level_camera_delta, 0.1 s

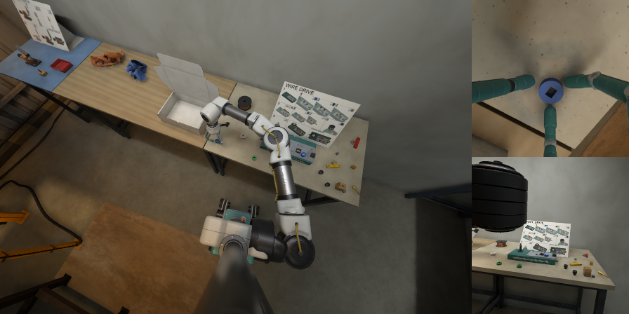R -135 938 476, 0 100 0, -34 0 -94, 39, tips 0 -28 199, 22 13 199, -22 12 199. Base. Camera 954, -1 93 35, 100 1 0

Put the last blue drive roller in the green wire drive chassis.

R500503500500500500496t500503501i498499501m503499501 B500500500
